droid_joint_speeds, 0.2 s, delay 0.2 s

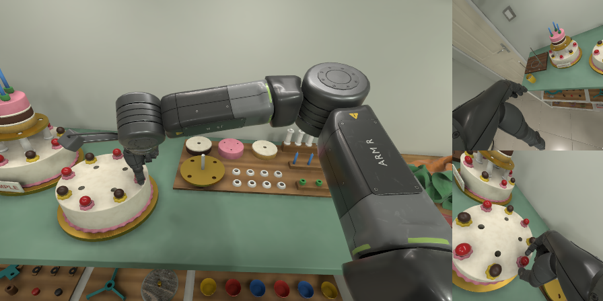R joints 118 34 -107 104 -112 74 -96, 562 -126 103, 0 0 -100, 99 -15 0, 16, tips 15 25 124, 15 70 126, 7 43 69, -10 41 62, -21 39 55. L joints 149 65 -98 94 96 -94 28, 462 373 355, 0 0 -100, -100 0 0, 96, tips 15 12 123, 21 -106 124, 4 -106 125, -13 -107 122, -28 -104 102. Torso joints 197. Base. Head -35 30. Camera 140 -50 476, 63 -50 -59, -57 -82 8

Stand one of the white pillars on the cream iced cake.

[0.13, 0.53, 0.00, 0.14, 0.06, 0.09, -0.22, 0.78, 0.000, -0.011, 0.000, 0.000, 0.006, -0.005, 0.000, 0.000, 0.000, 0.001, -0.001, 0.008, -0.002, 0.003, 0.005, 0.00, -0.01, 0.00, 0.00, 0.00, 0.00, 0.01, 0.00, 0.000, 0.000, 0.000, 0.000, 0.000, 0.000, 0.000, 0.000, 0.000, 0.000, 0.000, 0.000, 0.000, 0.000, 0.000, 0.000, 0.000, 0.000, 0.00, 0.00, 0.00]
